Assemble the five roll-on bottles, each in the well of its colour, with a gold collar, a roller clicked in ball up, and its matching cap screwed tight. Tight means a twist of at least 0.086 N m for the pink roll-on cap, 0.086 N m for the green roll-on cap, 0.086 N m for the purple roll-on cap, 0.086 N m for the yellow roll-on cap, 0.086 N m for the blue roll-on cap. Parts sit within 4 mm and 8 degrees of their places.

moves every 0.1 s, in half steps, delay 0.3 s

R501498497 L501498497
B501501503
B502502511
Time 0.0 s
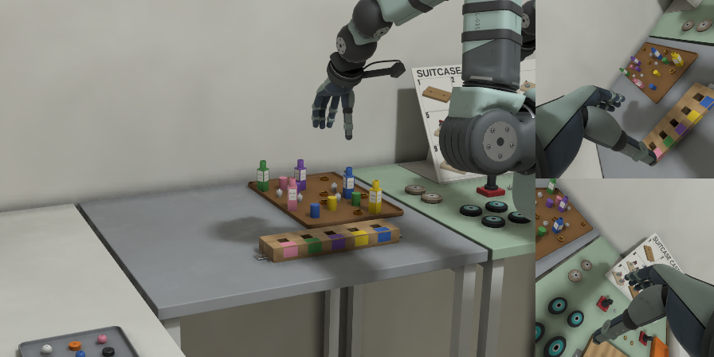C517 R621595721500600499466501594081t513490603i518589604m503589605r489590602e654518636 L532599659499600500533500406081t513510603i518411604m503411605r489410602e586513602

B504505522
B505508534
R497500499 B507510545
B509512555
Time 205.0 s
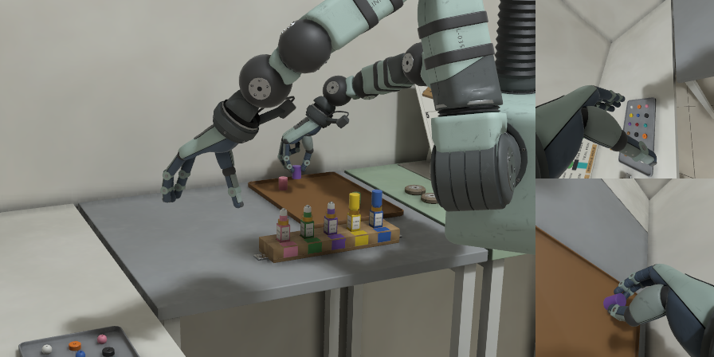C517 R516643748501600499401501489014t513524604i520550605m505551605r492535548e580575701 L477598553500600499592500461081t513510603i518411604m503411605r489410602e556513554

R523462395500474500500t501516495m499491496
R523470395498474501500i499492497
R523478393497472499500
R521482394499472498500
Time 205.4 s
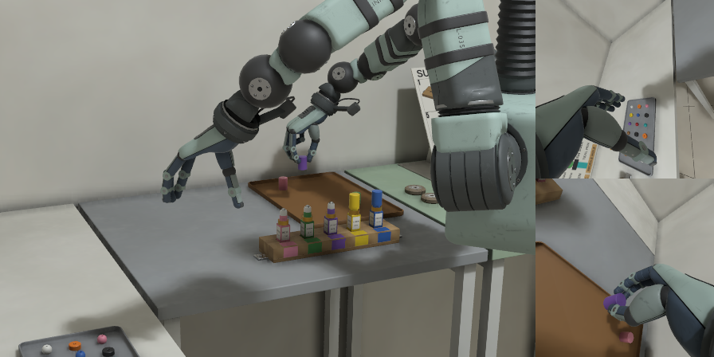C517 R519633731500600501404501473014t513525604i520550605m505551605r492536547e578554695 L477598553500600499592500461081t513510603i518411604m503411605r489410602e556513554

R520484392499472498500
R520488392499472498500
R522490391500470500500
R523494393500472500500
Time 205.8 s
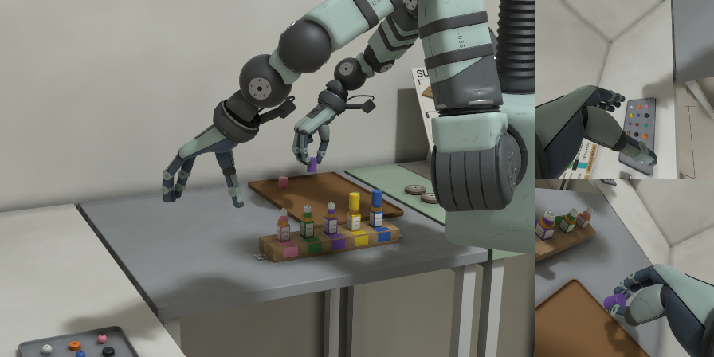C517 R523628709500600501411501455013t513525604i521550605m505551605r492536547e576539684 L477598553500600499592500461081t513510603i518411604m503411605r489410602e556513554

R523498393499472498500
R520502396499472498500
R517506412498476501500
R514510430498482501500
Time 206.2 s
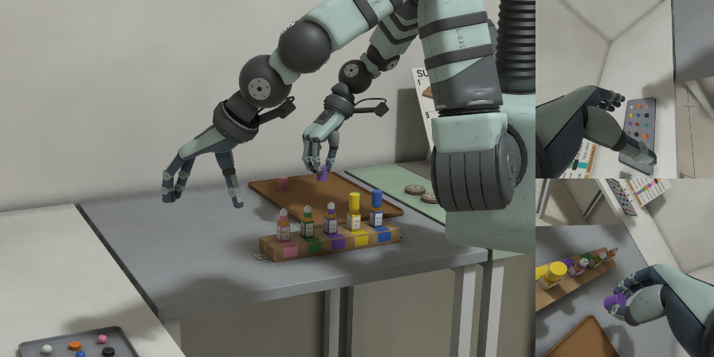C517 R528627686500600501422501437013t513525604i521550605m505551605r492536547e573531671 L477598553500600499592500461081t513510603i518411604m503411605r489410602e556513554

R510512456500488500500
R507512477
R503508490
hold
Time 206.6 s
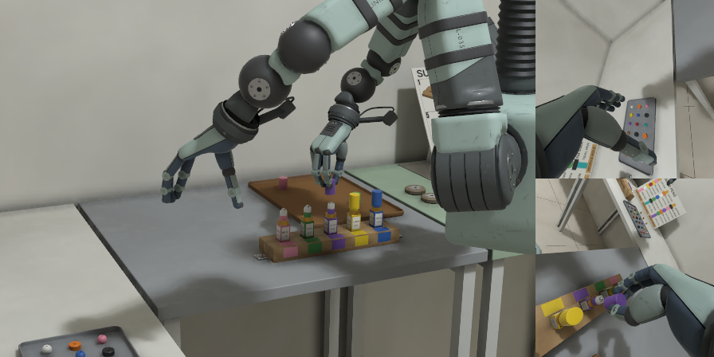C517 R530629669500600501433501426013t513525604i521550605m505551605r492536547e570527662 L477598553500600499592500461081t513510603i518411604m503411605r489410602e556513554

hold
hold
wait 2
R503500501
hold
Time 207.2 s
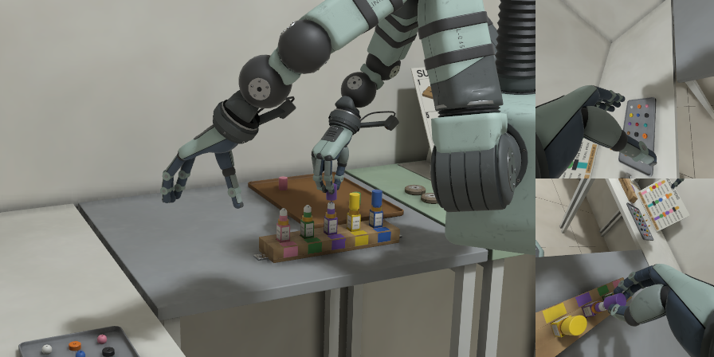C517 R531630668500600501434501425013t513525604i521550605m505551605r492536547e569528661 L477598553500600499592500461081t513510603i518411604m503411605r489410602e556513554

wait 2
R500502500
R500506500
R500510500
R500512500
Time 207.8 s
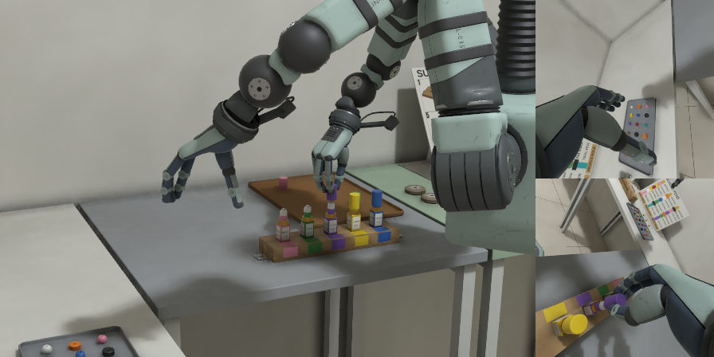C517 R531630668500600501434501425013t513525604i521550605m505551605r492536547e569528661 L477598553500600499592500461081t513510603i518411604m503411605r489410602e556513554

R502516499
R502516499
R504516499
R502514499
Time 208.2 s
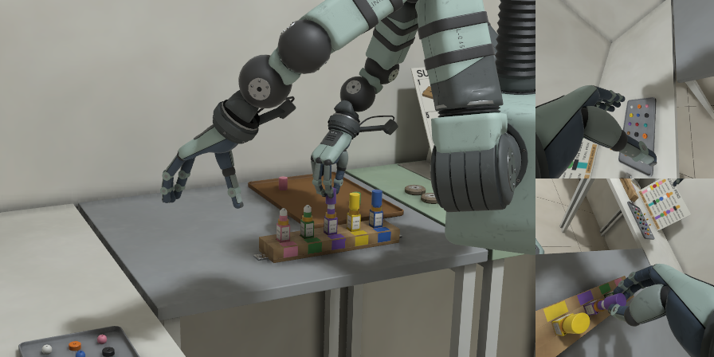C517 R531633668500600501434501425013t513525604i521550605m505551605r492536547e567529662 L477598553500600499592500461081t513510603i518411604m503411605r489410602e556513554

R502512499
R502508499500502500500
R502504499500520500500
R502502499500542500500
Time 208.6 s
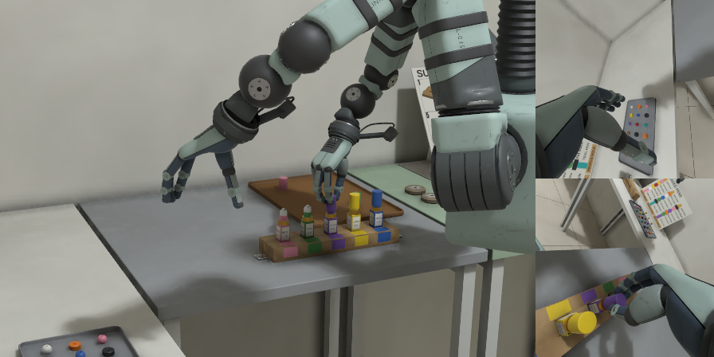C517 R531636668500600501434501425013t513525604i521550605m505551605r492536547e566531664 L477598553500600499592500461081t513510603i518411604m503411605r489410602e556513554

R502502499500566500500
R502502499500580500500
R504502499500574500500
R504502499500558500500
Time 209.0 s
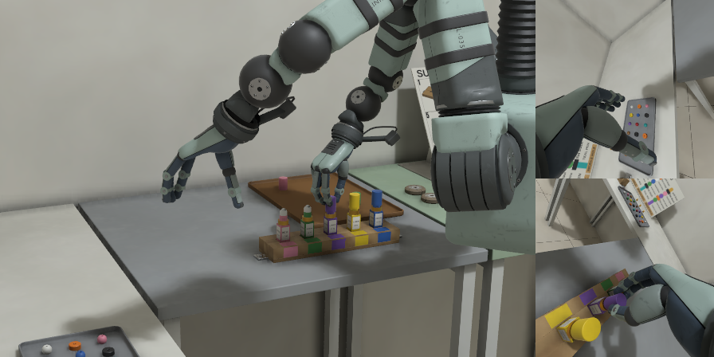C517 R531637668500600500420501439013t512525604i521549605m505551605r492536547e566531663 L477598553500600499592500461081t513510603i518411604m503411605r489410602e556513554

R502502499500532500500
R502500499500512500500
hold
hold
